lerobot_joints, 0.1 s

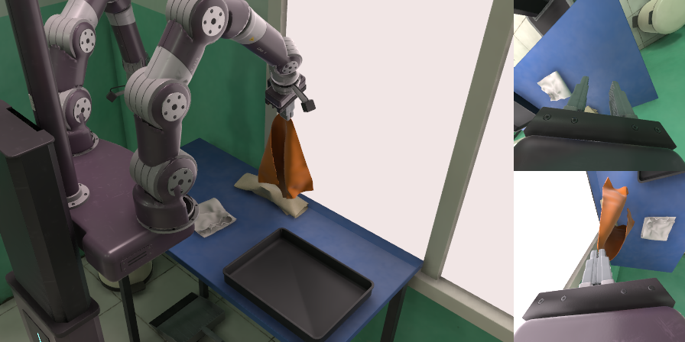R joints 2 1 24 104 31 32 -116, 483 -146 378, 39 26 -88, -92 7 -39, 2. L joints 21 24 19 120 15 18 -80, 351 281 196, 1 -9 -100, 70 72 -6, 39. Torso joints 808. Base. Camera -444 -913 1041, 60 56 -58, 69 -72 1
{"right_j1.pos": 2.5, "right_j2.pos": 1.3, "right_j3.pos": 23.8, "right_j4.pos": 104.0, "right_j5.pos": 31.5, "right_j6.pos": 31.6, "right_j7.pos": -115.9, "right_grip.pos": 2, "left_j1.pos": 21.2, "left_j2.pos": 24.1, "left_j3.pos": 19.0, "left_j4.pos": 120.5, "left_j5.pos": 15.4, "left_j6.pos": 18.5, "left_j7.pos": -80.0, "left_grip.pos": 42, "t1.pos": 808.2, "forward.pos": 0.0, "left.pos": 0.0, "turn_left.pos": 0.0}

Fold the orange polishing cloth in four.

{"right_j1.pos": -2.6, "right_j2.pos": 1.0, "right_j3.pos": 23.5, "right_j4.pos": 104.5, "right_j5.pos": 32.6, "right_j6.pos": 31.8, "right_j7.pos": -110.9, "right_grip.pos": 5, "left_j1.pos": 21.2, "left_j2.pos": 24.1, "left_j3.pos": 19.0, "left_j4.pos": 120.5, "left_j5.pos": 15.5, "left_j6.pos": 18.5, "left_j7.pos": -80.1, "left_grip.pos": 42, "t1.pos": 808.2, "forward.pos": 0.0, "left.pos": 0.1, "turn_left.pos": 0.0}
